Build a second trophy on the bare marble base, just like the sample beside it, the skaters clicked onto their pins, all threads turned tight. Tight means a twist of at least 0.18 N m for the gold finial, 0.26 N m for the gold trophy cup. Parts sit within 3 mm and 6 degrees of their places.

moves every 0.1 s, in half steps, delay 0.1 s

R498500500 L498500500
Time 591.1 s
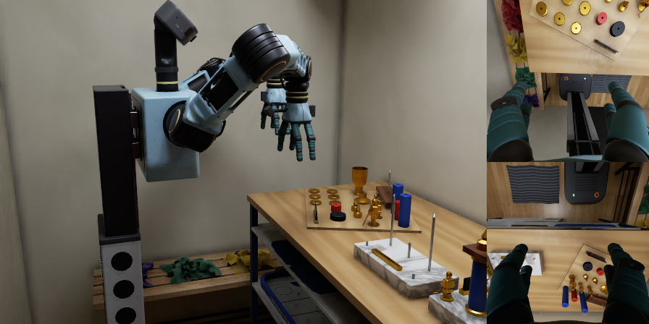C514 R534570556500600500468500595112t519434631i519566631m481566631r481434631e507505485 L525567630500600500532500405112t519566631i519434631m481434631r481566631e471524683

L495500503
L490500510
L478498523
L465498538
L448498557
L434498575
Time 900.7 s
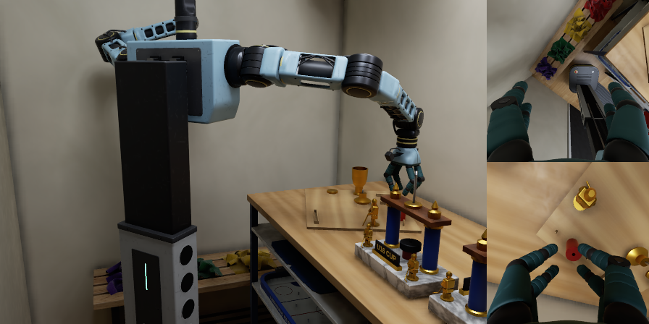C514 R621610591499600499440500580028t519478631i519522631m481522631r481478631e573520543 L448533694500600500585500447112t519566631i519434631m481434631r481566631e375499688

hold
hold
hold
R498498500
hold
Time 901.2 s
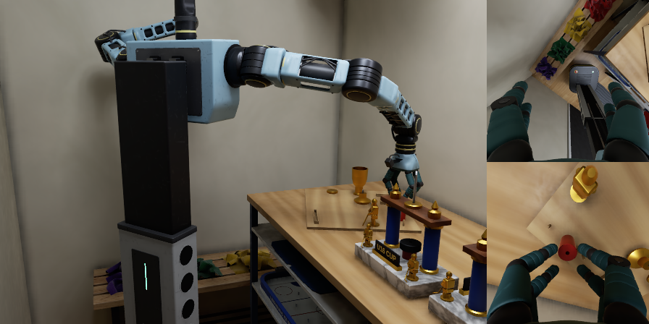C514 R622614595500600500438500578028t519478631i519522631m481522631r481478631e574523547 L448533694500600500585500447112t519566631i519434631m481434631r481566631e375499688

hold
hold
R500496498
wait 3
R496506499
R493514497500500498500
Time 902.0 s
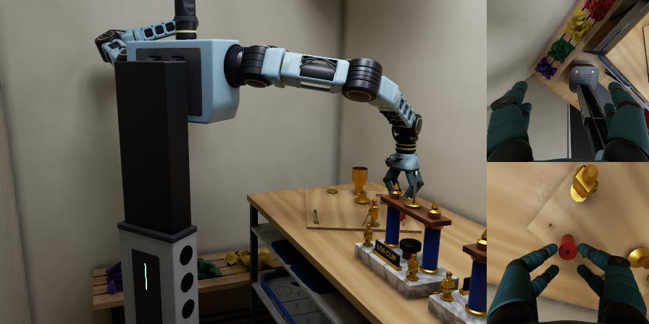C514 R623614595500600500438500578028t519478631i519522631m481522631r481478631e574523547 L448533694500600500585500447112t519566631i519434631m481434631r481566631e375499688

R493528497
R495538497
R497538496
R498530498
R498518498
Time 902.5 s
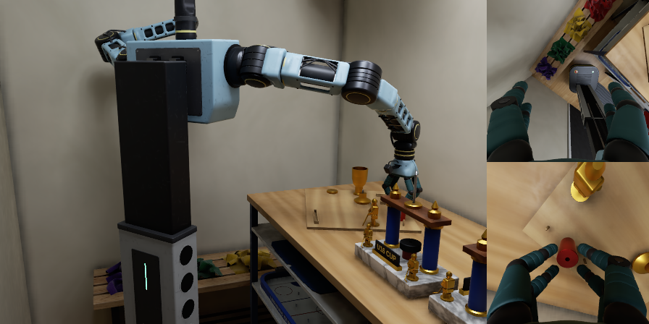C514 R622620594500600500438501578028t519478631i519522631m481522631r481478631e574525550 L448533694500600500585500447112t519566631i519434631m481434631r481566631e375499688

hold
hold
Rt500506500i500494500m500495500r500505500
Rt500510500r500510500
Rt500505500m500495500r500507500
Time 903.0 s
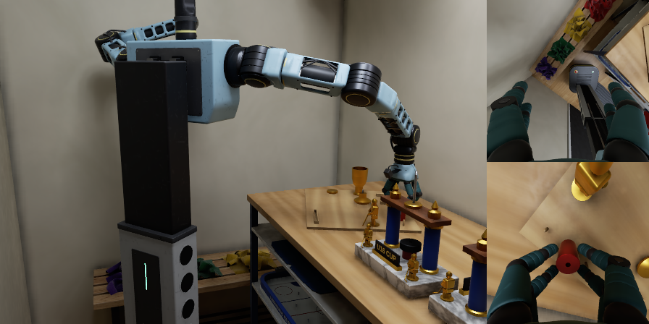C514 R622622594500600500438501578023t519481631i519520631m481520631r481480631e574526550 L448533694500600500585500447112t519566631i519434631m481434631r481566631e375499688

Rt500505500i500494500m500494500
Ri500495500m500495500r500503500
Ri500496499m500496499r500504499
Rt500505498i500491496m500491496r500510496
Rt500509496i500485493m500486493r500516493
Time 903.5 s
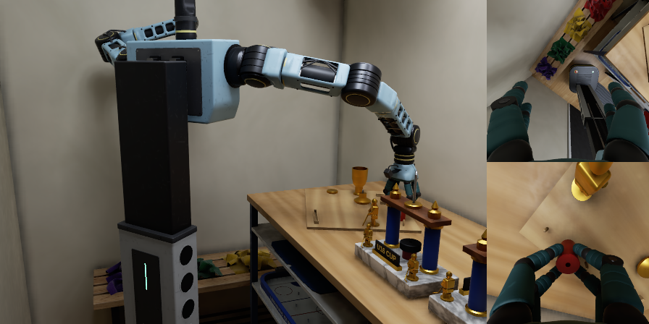C514 R622622594500600500438501578012t519487631i519515632m481514631r481486631e574526550 L448533694500600500585500447112t519566631i519434631m481434631r481566631e375499688

Rt500509496i500485493
Rt500509497i500485494m500487495r500516494
Rt499508497
hold
Rt499508497i500486494m500488495
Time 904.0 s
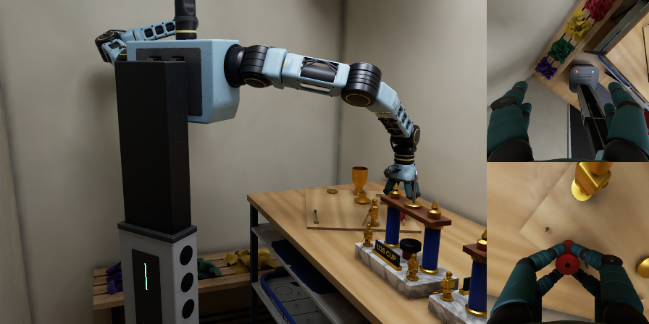C514 R622622594500600500438501578004t519491630i519511630m481510629r481490630e574526550 L448533694500600500585500447112t519566631i519434631m481434631r481566631e375499688

Ri500487494m500489495
Rt499507498i500488495m500490496r500512495
R498490500t499505498i500489496m500491497r500510496
R498474500i500491496m500492497r500509496
R498446498t499503498i500492497m500494498r500507497
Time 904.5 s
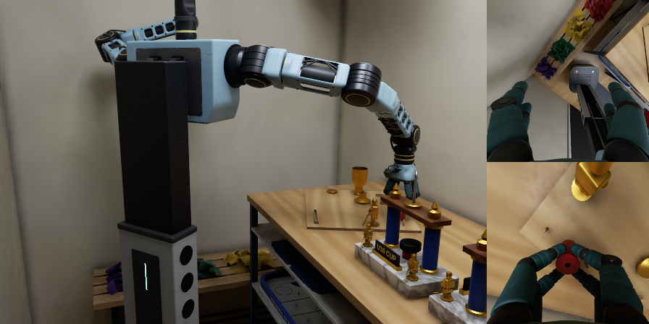C514 R622621594500600500438501578004t519491630i519511630m481510630r481490630e574525550 L448533694500600500585500447112t519566631i519434631m481434631r481566631e375499688

R497416495t499502499i500494498m500496498r500505498
R492396483500502500500t499501500i500495499m500497499r500504499
R488386464500506500500t499503499i500494498m500496498r500506498
R480386433500512500500t499504499i500492497m500494498r500508497
R472388402500518500500i500493497m500495498r500507497e451456398
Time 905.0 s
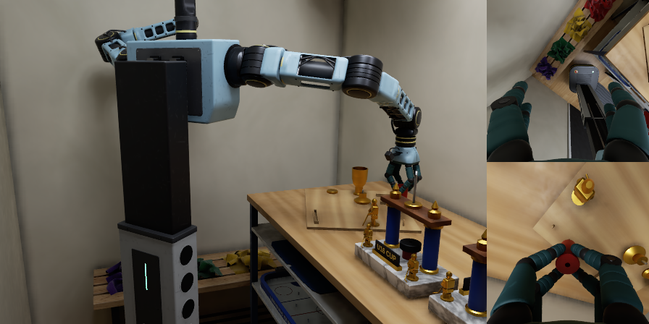C514 R622606592501600500439501579006t519490630i519512631m481511630r481489631e572519542 L448533694500600500585500447112t519566631i519434631m481434631r481566631e375499688

R464390373500524502500t499503499i500495498m500496499r500505498e432462387
R458392353500526502500t499502499i500496498m500498499r500504498
R455394342500528502500t499501500i500497499r500503499
R452394336498530502500t499500500i500497499m500499500r500502499
R454392334498530502500i500498499e391470418
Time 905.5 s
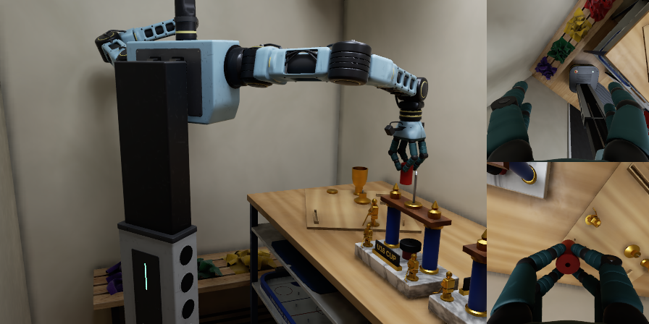C514 R614581564501600500454500589006t519490631i519512631m481511630r481489630e553509515 L448533694500600500585500447112t519566631i519434631m481434631r481566631e375499688

R454392336498530502500e390476431
R454396336498530502500m500499500r500502500e395482444
R454400336498530502500i500498500m500501500r500501500e401480457
R456416346498528502500e418482470
R459442361498524500500i500499500e434488479
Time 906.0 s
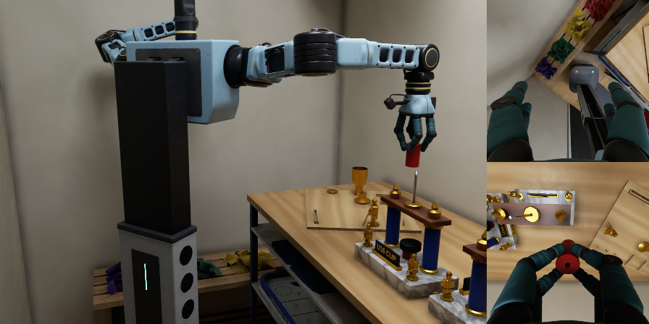C514 R605560530501600500474501596007t519489631i519512631m481511630r481489631e531505503 L448533694500600500585500447112t519566631i519434631m481434631r481566631e375499688

R467474390498520500500
R478502421498514500500t499500500
R486514452
R493512475498504500500
hold
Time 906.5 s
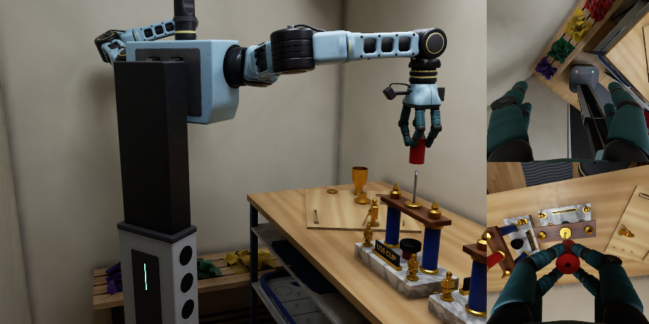C514 R600556512500600499485501599007t519489631i519512631m481512630r481489631e524504501 L448533694500600500585500447112t519566631i519434631m481434631r481566631e375499688

hold
hold
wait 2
R498504500
R498510498500500502500
R498518498
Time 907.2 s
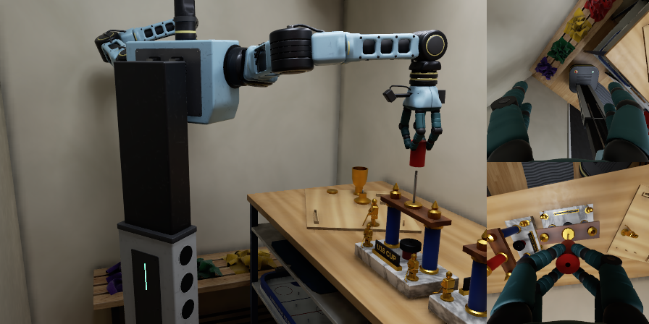C514 R600557511500600499485501599007t519489631i519512631m481512630r481489631e524504501 L448533694500600500585500447112t519566631i519434631m481434631r481566631e375499688

R497520496
R498520498502500500500
R498516498
hold
hold
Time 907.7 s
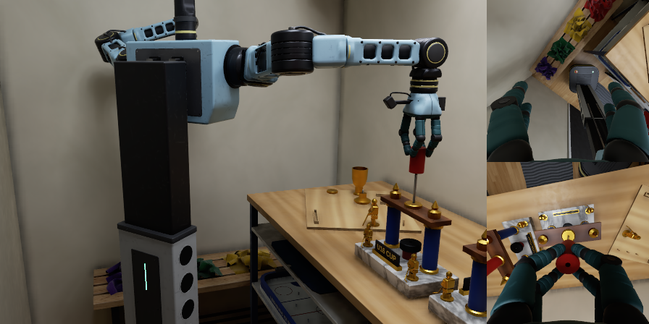C514 R600561511499600499485500599007t519489631i519512631m481512630r481489631e524505501 L448533694500600500585500447112t519566631i519434631m481434631r481566631e375499688

hold
hold
R498504500
R500506500
R498508502
R496504501
